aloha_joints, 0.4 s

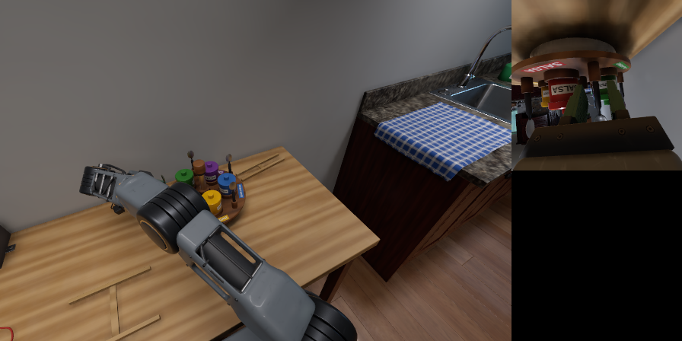R joints -28 59 53 -46 88 -63, 626 152 107, 15 -74 -66, 98 20 0, 33. Torso joints 475. Base. Camera 15 128 660, 67 -34 -66, -46 -89 0
[-0.496, 1.025, 0.924, -0.806, 1.538, -1.096, 0.35, 0.475, 0.000, 0.000, 0.000]

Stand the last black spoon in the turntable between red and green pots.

[-0.470, 0.979, 0.953, -0.716, 1.483, -1.130, 0.35, 0.475, 0.000, 0.000, 0.000]
